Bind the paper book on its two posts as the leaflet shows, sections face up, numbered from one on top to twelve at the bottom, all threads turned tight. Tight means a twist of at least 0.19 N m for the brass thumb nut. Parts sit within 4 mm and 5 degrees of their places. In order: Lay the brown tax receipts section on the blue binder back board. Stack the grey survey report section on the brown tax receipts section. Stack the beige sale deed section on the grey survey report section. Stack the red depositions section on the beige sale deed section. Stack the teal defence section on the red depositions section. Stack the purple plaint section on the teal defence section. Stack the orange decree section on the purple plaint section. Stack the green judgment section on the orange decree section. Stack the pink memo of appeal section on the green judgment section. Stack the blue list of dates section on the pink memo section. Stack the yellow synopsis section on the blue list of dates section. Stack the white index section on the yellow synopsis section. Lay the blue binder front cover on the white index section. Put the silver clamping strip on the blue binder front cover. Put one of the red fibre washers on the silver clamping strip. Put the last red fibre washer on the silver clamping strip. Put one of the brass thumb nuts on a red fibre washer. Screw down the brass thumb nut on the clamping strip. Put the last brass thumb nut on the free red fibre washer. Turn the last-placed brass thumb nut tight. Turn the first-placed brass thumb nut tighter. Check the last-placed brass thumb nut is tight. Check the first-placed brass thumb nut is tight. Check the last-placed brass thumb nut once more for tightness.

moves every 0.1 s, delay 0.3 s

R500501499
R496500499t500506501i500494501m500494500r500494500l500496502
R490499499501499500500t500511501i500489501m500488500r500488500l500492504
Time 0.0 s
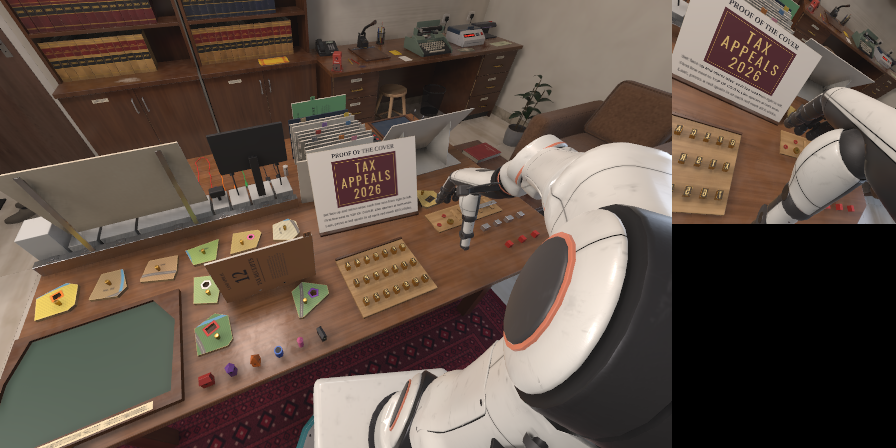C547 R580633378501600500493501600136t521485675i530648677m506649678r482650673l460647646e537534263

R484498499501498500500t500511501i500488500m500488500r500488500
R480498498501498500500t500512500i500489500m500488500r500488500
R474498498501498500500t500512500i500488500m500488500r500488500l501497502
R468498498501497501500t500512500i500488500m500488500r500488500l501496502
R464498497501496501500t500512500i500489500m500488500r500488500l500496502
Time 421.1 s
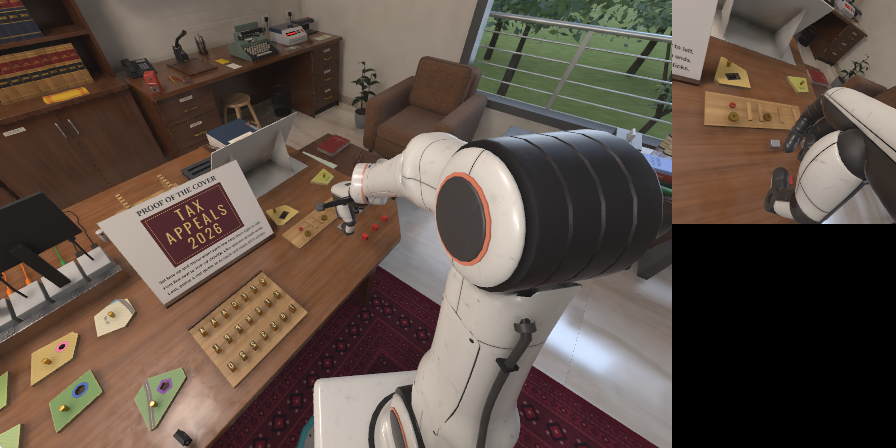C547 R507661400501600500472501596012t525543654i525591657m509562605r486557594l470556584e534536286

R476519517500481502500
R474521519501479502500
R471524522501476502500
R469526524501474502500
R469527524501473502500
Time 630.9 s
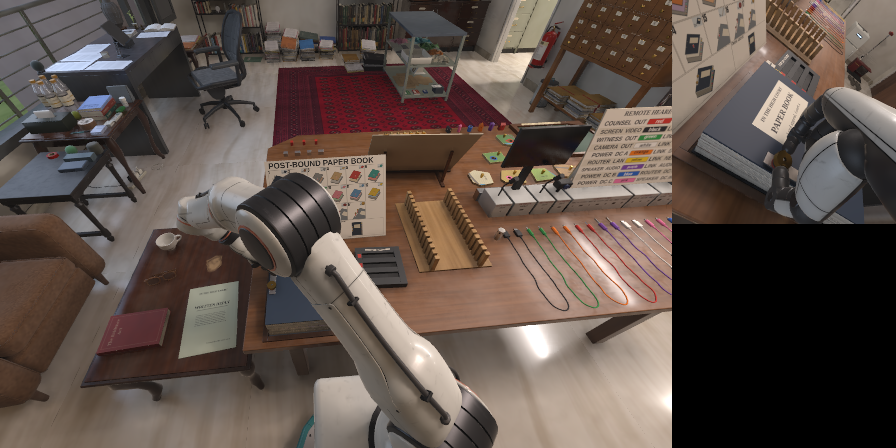C547 R454681375500600500600500510010t525544655i525586656m509564589r486561579l469560572e488562309

Rt498489502i498513500m500499508r500496505l500500504
Rt498490502i498513502m500497511r500498508l501498505
Rm499498510r500499506l502497508
Rm499500507r500500503l501498505
Rm500501505r500500503
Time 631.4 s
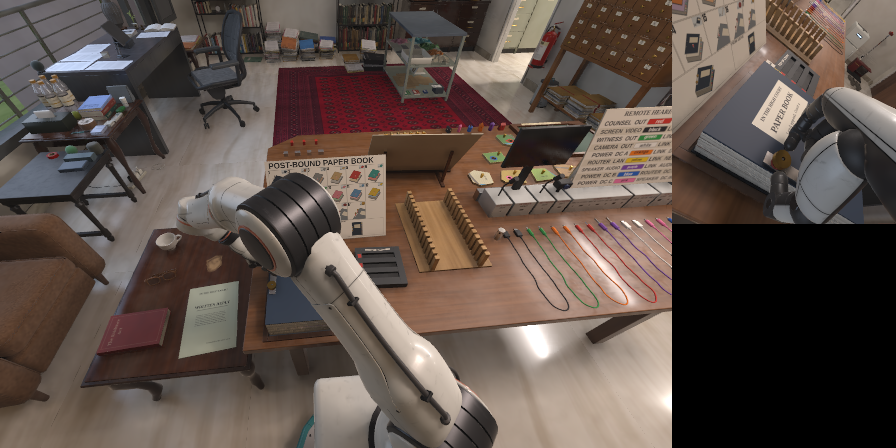C547 R454681375500600500600500510024t524535656i524597656m509563595r486558583l468559575e488562309

Rr500500503l500500503
Rr500500503
Rr500500503
Rr500500503l501499501
Rl501499501
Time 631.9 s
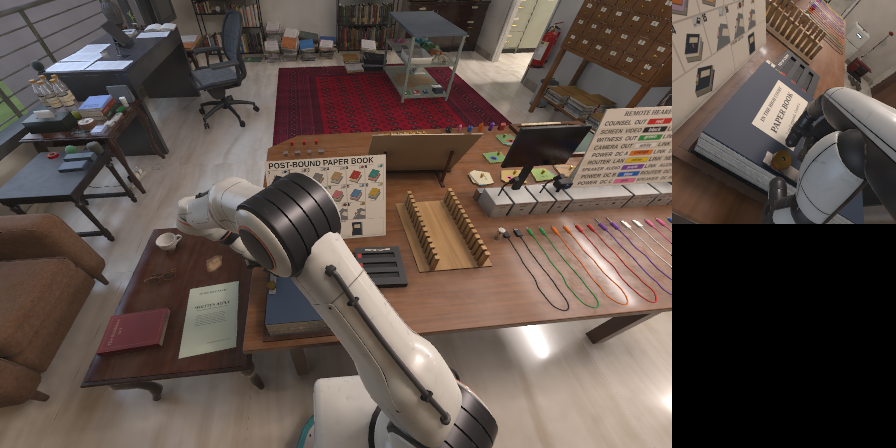C547 R454681375500600500600500510030t523531656i523602658m509562605r486558590l469556583e488562309

R499499500
R494498501
R488497500
R485497491
R484498483
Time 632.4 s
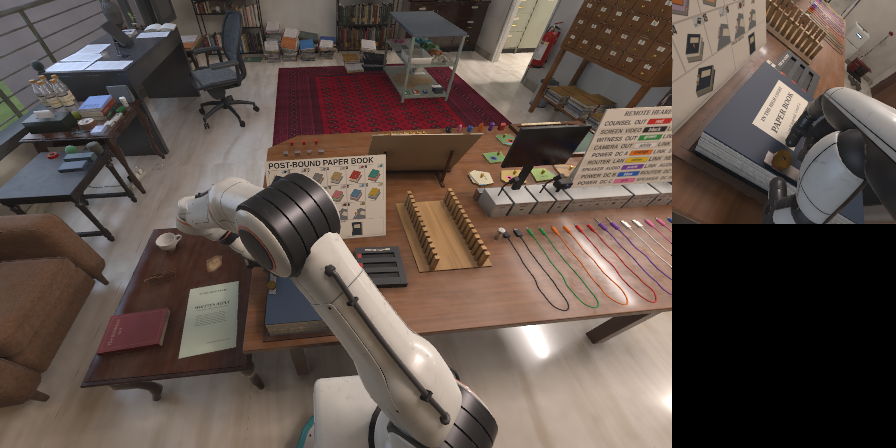C547 R453681375500600500600500510030t523531656i523602658m509562605r486557594l470555585e488562309

R478499487500500500500
R473499498i501496499
R480500515i501495499
R494500528i501496499
R513501526
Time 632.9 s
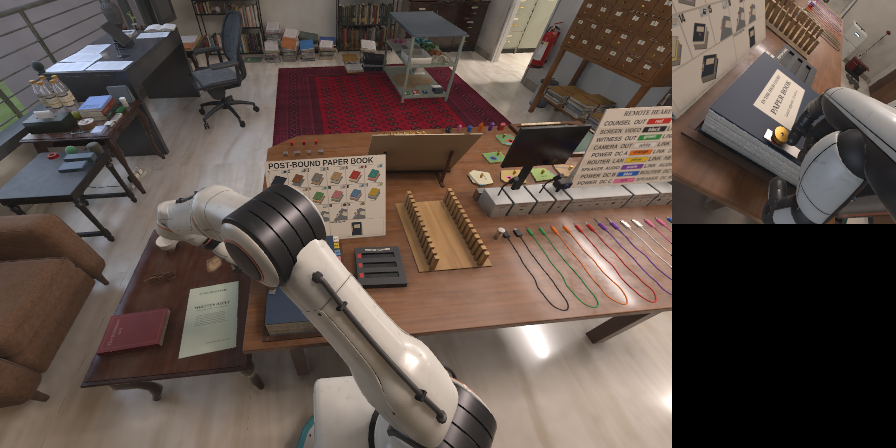C547 R443680371500600500600500509031t523531656i522606659m509562605r486557594l470555585e483565308

R526502513i500501501
R528501496i499504503
R522501483i498506503
R509502473i497510504
R495503467i496510504
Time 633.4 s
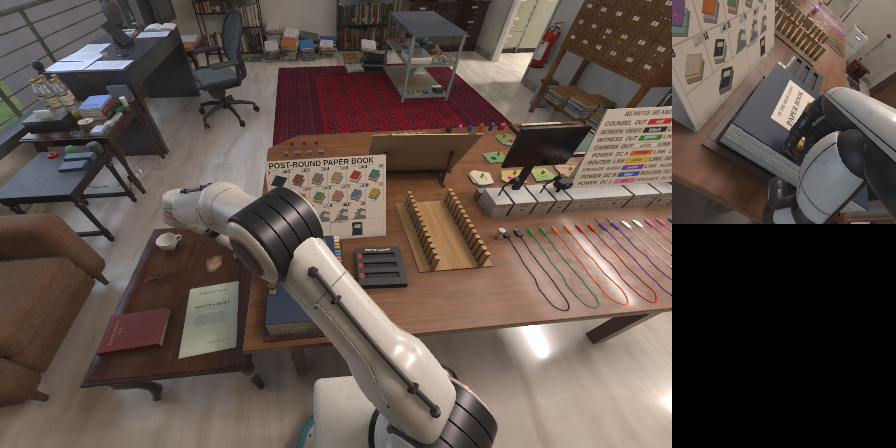C547 R446680380501600500599499510026t523531656i525595656m509562605r486557594l470555585e483570312

R478500481i498502501
R473499497i499498499
R481500516i500497499
R494500528i500496499
R513501527i500498499
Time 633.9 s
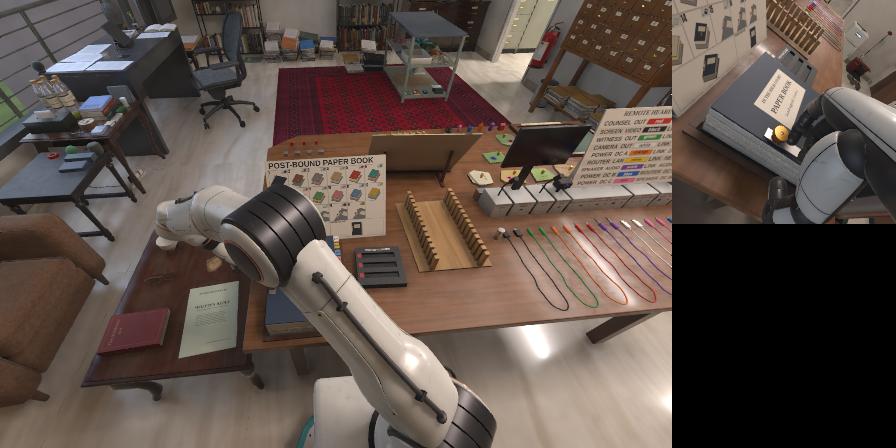C547 R443680371500600500600500510032t523531656i522608660m509562605r486557594l470555585e483565307

R527503514i499500500
R528502497
R523501483i498506502
R509501472i497508503
R493502468i497506502
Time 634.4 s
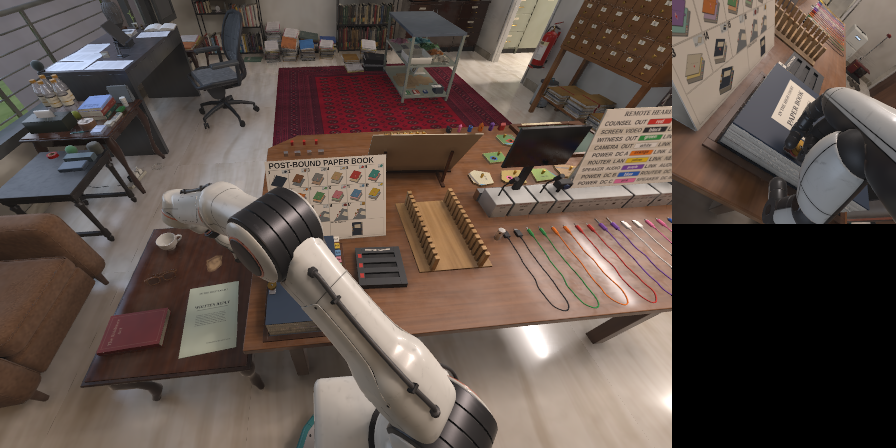C547 R446680380501600500599499510027t523531656i524597656m509562605r486557594l470555585e482570312

R478499485
R474499499i499498500
R481500516i500495499
R494500528i500494499
R513501526
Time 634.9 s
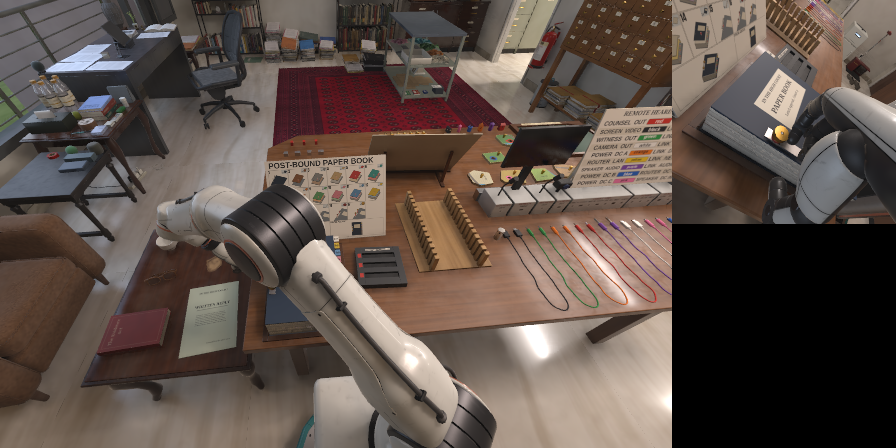C547 R443681371500600500600500510033t523531656i522608659m509562605r486557594l470555585e483565308

R526502513
R528502497
R523501483i498506502
R509501473i497510503
R495503466i496510503
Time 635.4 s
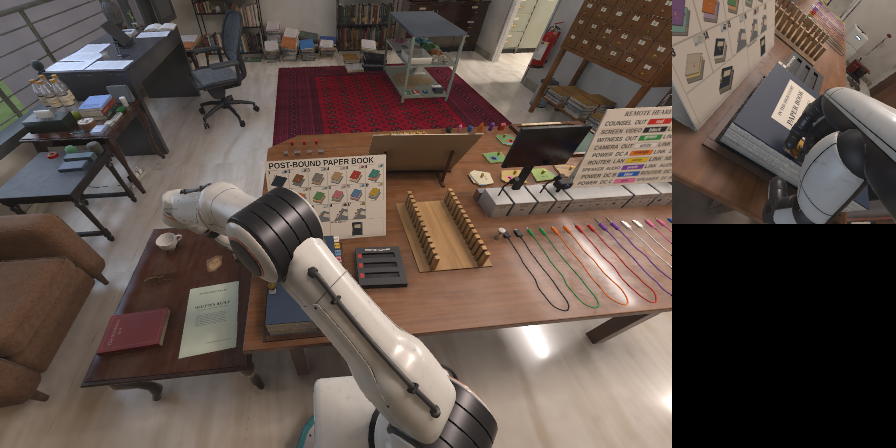C547 R446680380501600500599499510026t523531656i524596656m509562605r486557594l470555585e482570312

R478500481
R473500498i499498500
R481500516i499497499
R494500528i499495499
R513501528
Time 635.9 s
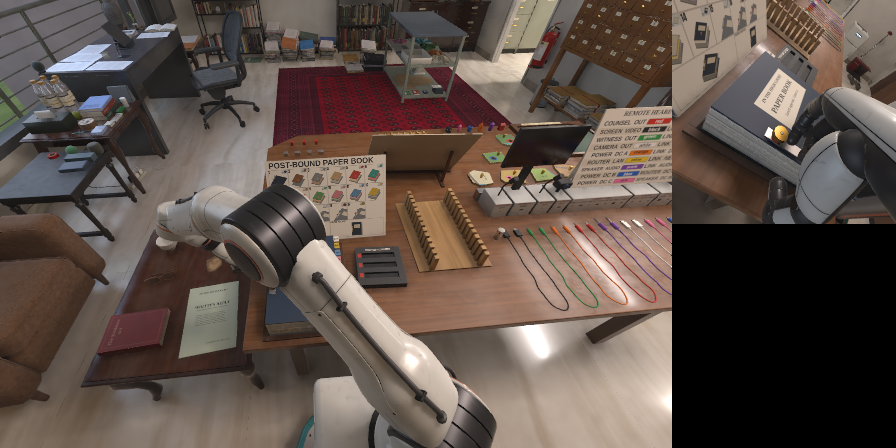C547 R443681371500600500600500510033t523531656i522608660m509562605r486557594l470555585e483565307

R527502514i499500500
R529502497i498503501
R523502483i498505502
R510502473i497508503
R497502468i497507503
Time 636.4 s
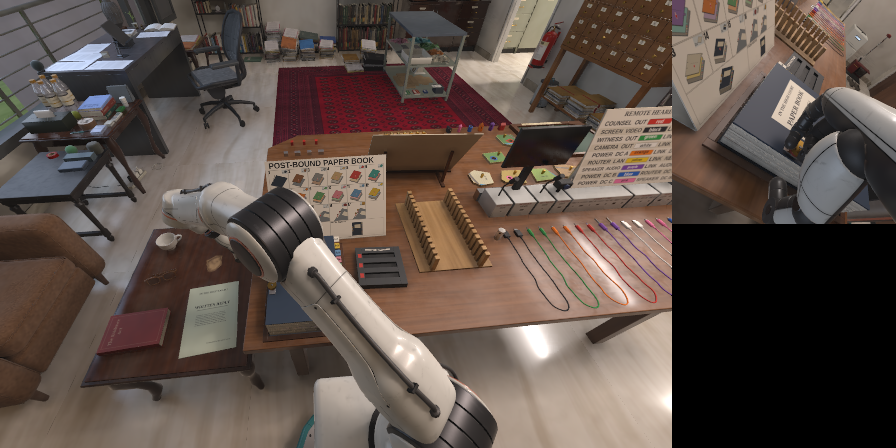C547 R446680380501600500599499510027t523531656i524597656m509562605r486557594l470555585e482570312

R484498482
R478499494i499499500
R477500507i500498499
R480500516i500497499
R496500524i500496499
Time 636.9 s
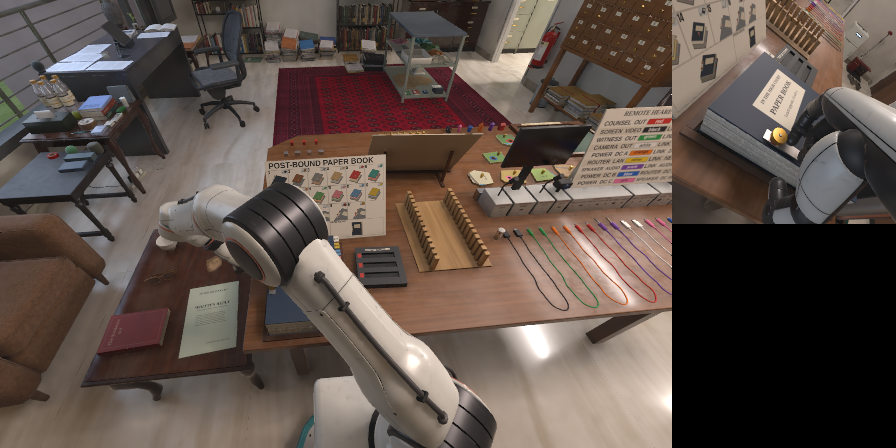C547 R445681371500600501600500510032t523531656i522606659m509562605r486557594l470555585e484564307

R513502526i500497500
R524502517
R527502505i499503501
R524500491i499505501
R519499481
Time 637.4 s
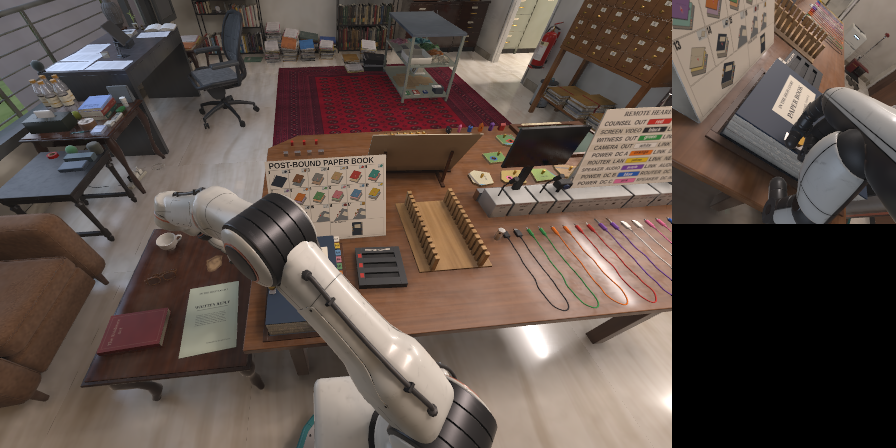C547 R442681380501600500600499509028t523531656i523598657m509562605r486557594l470555585e480573312

R508499474i498505501
R495498475i498502501
R484499484
R478500493i499499500
R477500506i500498499
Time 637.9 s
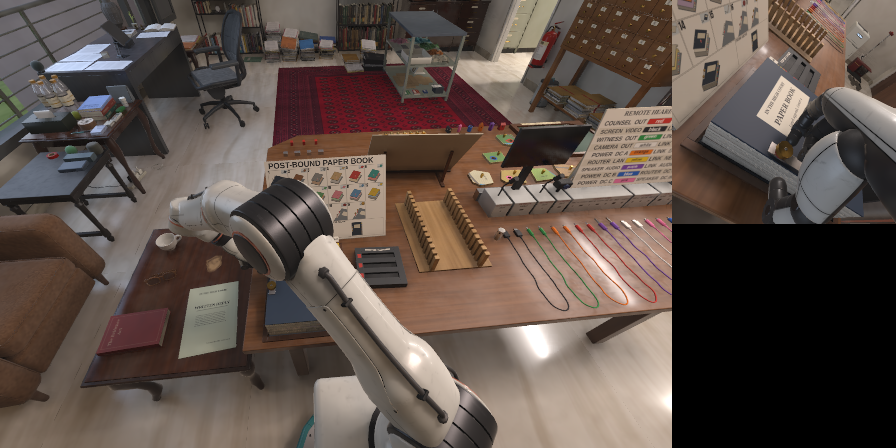C547 R449681373500600500599500510031t523531656i522604658m509562605r486557594l470555585e486564309

R480499517i500496499
R495500525
R513502527i500497500
R524502518i499501501
R527502505i499504501
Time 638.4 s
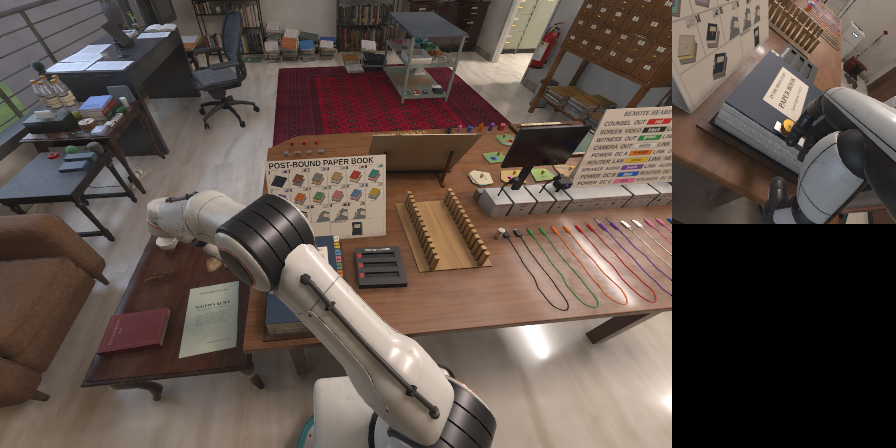C547 R438680375501600501600499509030t523531656i523602658m509562605r486557594l470555585e480571309

R524500491i499505501
R520500481i498507502
R508499474i498507502
R497500468i496508502
R484499480
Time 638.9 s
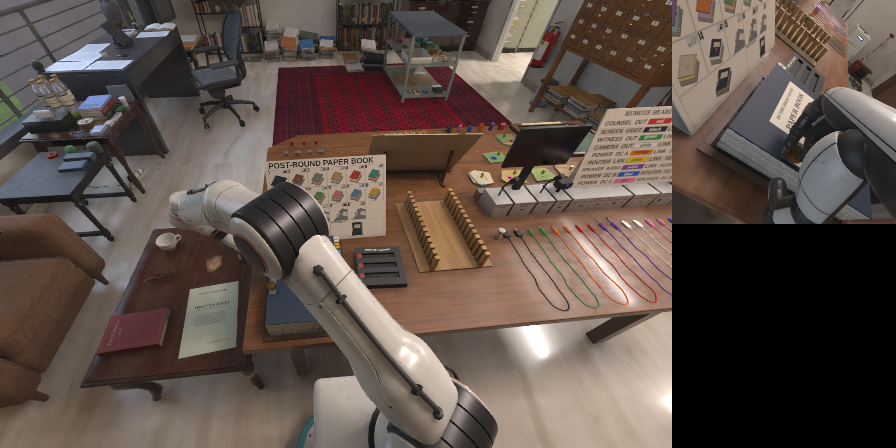C547 R448681379500600501599500511027t523531656i525597657m509562605r486557594l470555585e484568311

R478499493i499499500
R478500506i500497499
R481500516i500496499
R495500524i500495499
R512502526
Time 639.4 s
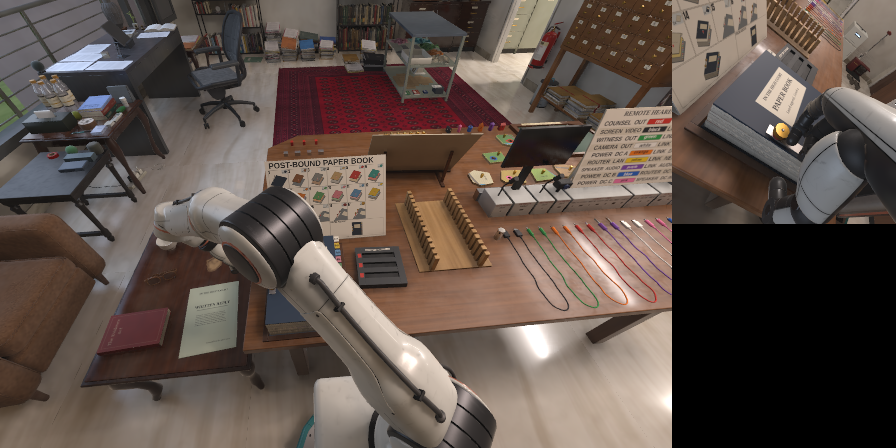C547 R442681371501600500600499510032t523531656i522606659m509562605r486557594l470555585e483566307

R524502517
R528502505
R526501491i499505502
R522500483i499505502
R514500483i498507502
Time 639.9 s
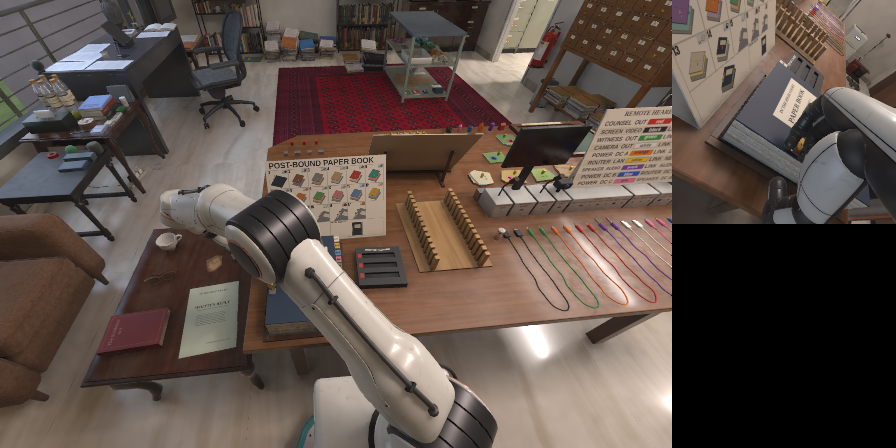C547 R444681381501600500600499510027t523531656i524597657m509562605r486557594l470555585e481572312

Ri496509502
R502498497i499502500
Ri500499499
Ri500498499
hold
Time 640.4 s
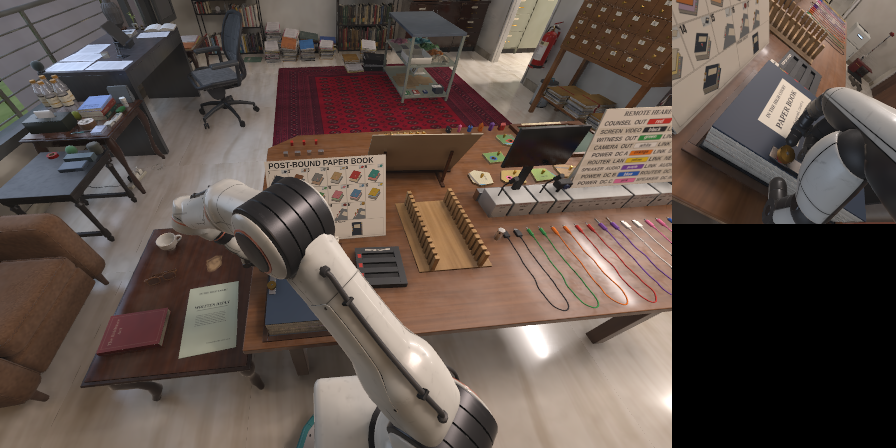C547 R451681376500600500599500510031t523531656i522605659m509562605r486557594l470555585e486564309

R505499499500492500500t501505498i501494498
R511499499500476500500
R512499499500465500500
R508499499500462501500i501495500
R503500500501462501500t500502500
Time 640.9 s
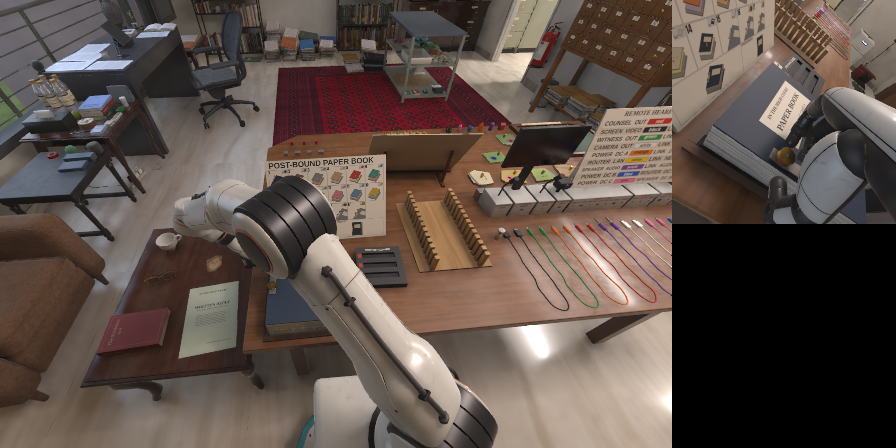C547 R452682376500600500598500519026t523533655i523599657m509562605r486557594l470555585e487563309

R502500500501462500500i500499500
R501499499501471500500t500507498i500496498m500500497r500500498l500500498
R501498499501486500500t500504500i500495500m500500501r500499500l501500500
Rt500503501i500496501m500500501r500500501l500500501
Rt500502501i500497501l500500501
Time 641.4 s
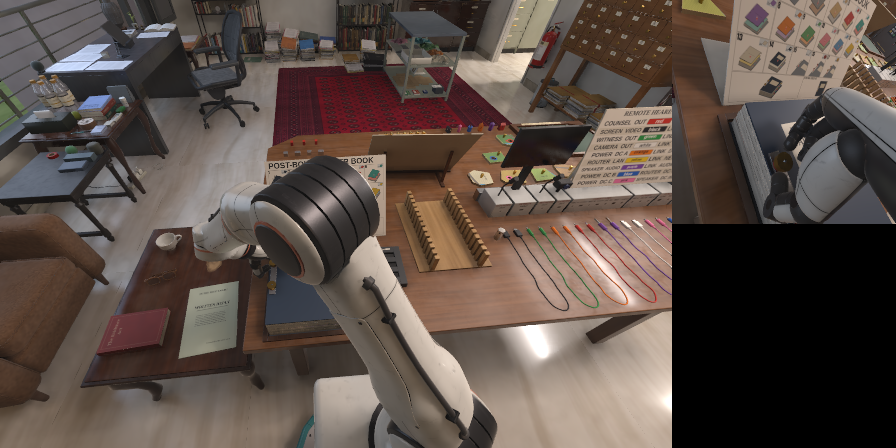C547 R455682377501600499562501578019t524537655i524594656m509562605r486557594l470555585e497550299

Ri501495500
Rt501500500i501495500
Rt500498500i500495500
Rt501503499i500498499
Rt501510496i501492495m500500497r500500497l501500497
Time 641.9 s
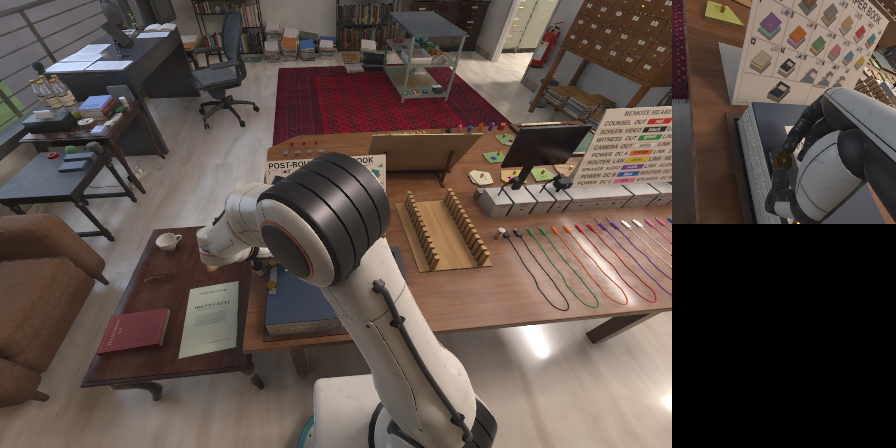C547 R455682377501600500557500582011t524542655i525587657m509562605r486557594l470555585e499548297

Rt502517493i503486492m500499495r500500496l501500496
R500499499500508501500r500500496l501501496
R500499499500524501500t502511496i502490496m500500495r500500496l501501496
R500499499500534500500m500500495r500500496l501501496
R499499499500537499500t504513495i502488495m500500496r500501496
R498499499499538500500t505515494i502487494m500500496r500501496l500501497
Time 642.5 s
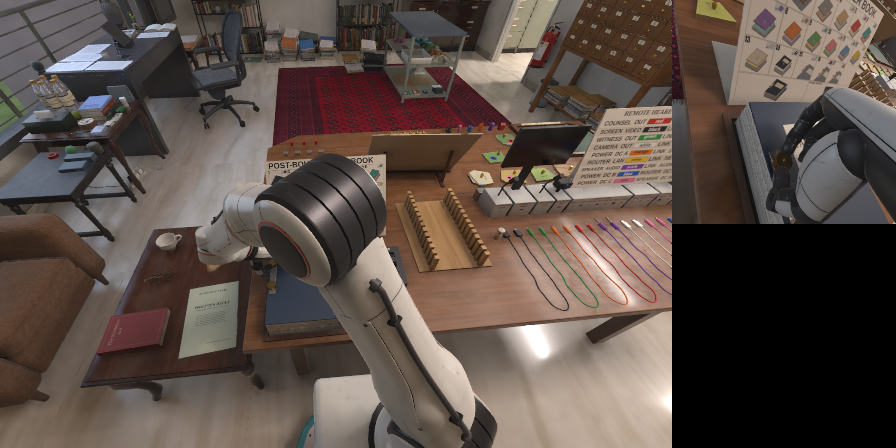C547 R455682376500600500564500577007t523544654i526584655m509561600r486557590l470556581e498549298

R498499500499538500500t505516493i502486493m500500496r500501496l500501497
R499499499499538500500t505516493i502485492m500500496r499501496l500501497
R499500498499538500500m500501497r499501497l500501497
R499500498499538500500t506516494m500502498r499501497
R499499499499538500500
